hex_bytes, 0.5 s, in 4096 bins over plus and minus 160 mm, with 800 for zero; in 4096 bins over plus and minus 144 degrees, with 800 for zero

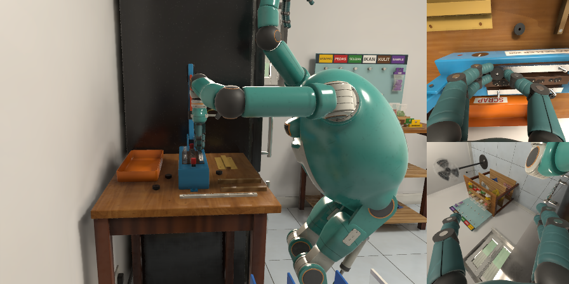R 363 -243 1475, 52 71 47, -72 66 -21, 126, tips 0 -75 146, 12 74 147, -12 74 147. L -50 281 1209, 0 100 0, 0 0 -100, 17, tips 0 18 146, 12 -15 146, -12 -17 147. Base. Camera 381, 0 21 98, 100 -1 0

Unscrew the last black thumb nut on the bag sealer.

8008008008008008000008008008008008008008008008007FC8057FD7FF800878C8A80083A8048007B880C8007D5802800800800
